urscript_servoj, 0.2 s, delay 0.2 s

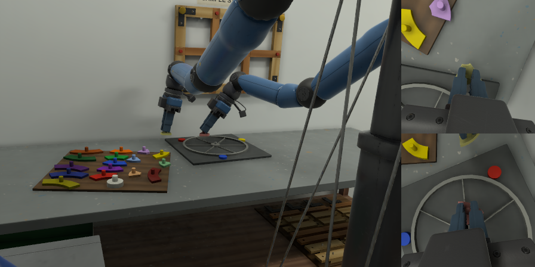R joints -19 42 55 30 -81 -62, 657 100 80, 9 56 -83, 99 -16 0, 10. L joints -2 51 43 -12 -96 95, 701 243 77, -2 20 -98, 100 8 -1, 10. Torso joints 676. Base. Camera -571 589 409, 90 -35 -26, -35 -94 4
servoj([-0.3328, 0.7304, 0.9604, 0.5265, -1.4073, -1.0900]) # right
rq_move(228) # right
servoj([-0.0275, 0.8903, 0.7532, -0.2057, -1.6670, 1.6576]) # left
rq_move(227) # left
set_torso([0.676])
set_base([0.000, 0.000, 0.0000])

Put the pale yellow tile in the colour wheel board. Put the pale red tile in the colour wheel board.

servoj([-0.3338, 0.7296, 0.9624, 0.5253, -1.4076, -1.0886]) # right
rq_move(255) # right
servoj([-0.0267, 0.8884, 0.7572, -0.2050, -1.6683, 1.6566]) # left
rq_move(255) # left
set_base([0.006, -0.006, 0.0005])
